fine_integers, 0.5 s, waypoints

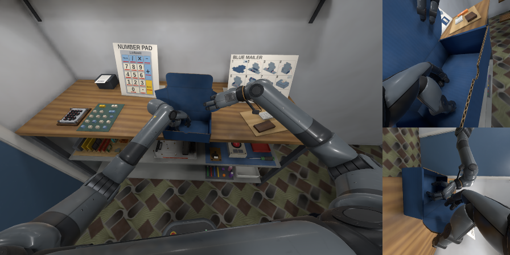R 622 -181 1022, 72 19 -67, -26 97 0, 83, tips 18 -5 123, 28 94 125, 6 94 124, -13 40 66. L 605 -9 879, -4 -5 -100, -61 79 -2, 48, tips 17 -13 123, 26 -78 125, 6 -78 124, -13 -40 67. Base. Head -6 49. Camera 123 -9 1435, 65 -6 -76, -10 -100 0
62179,-18088,102168,-3049,22841,1318,8253,1756,-483,12289,2788,9391,12472,560,9449,12449,-1308,3997,6644,60487,-858,87866,9908,-29290,516,4793,1684,-1350,12291,2640,-7818,12451,560,-7768,12401,-1311,-4032,6692,0,0,0,-999,8620

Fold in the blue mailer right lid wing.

61035,-10687,102018,-851,22957,427,6474,1652,221,12381,2748,9417,12503,560,9471,12448,-1315,3976,6671,60316,-604,86379,9838,-29076,296,4761,1682,-1645,12379,2601,-7804,12445,560,-8294,12682,-1315,-4032,6702,8,0,5,-1023,8618
